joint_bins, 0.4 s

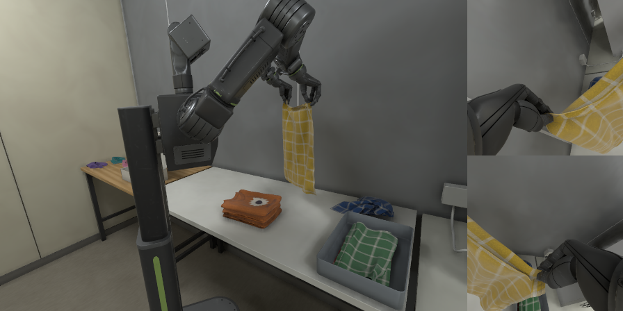R joints 141 23 -118 104 92 -66 85, 525 -39 508, 10 5 -99, 99 -10 9, 0, tips 13 35 104, 18 43 106, 2 39 105, -11 39 102, -23 40 92. L joints 113 51 -85 104 79 -79 47, 556 189 508, 9 -1 -100, -99 13 -9, 0, tips 15 -38 103, 18 -44 106, 4 -37 105, -11 -38 102, -23 -40 91. Torso joints 811. Base. Camera -22 -801 547, 27 93 -25, 95 -30 -6

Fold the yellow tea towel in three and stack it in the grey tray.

128 128 128 128 128 128 128 0 128 128 128 128 128 128 128 128 128 128 128 128 128 128 128 128 127 128 127 128 128 128 1 128 128 128 128 128 128 128 128 128 128 128 128 128 128 128 128 131 127 109
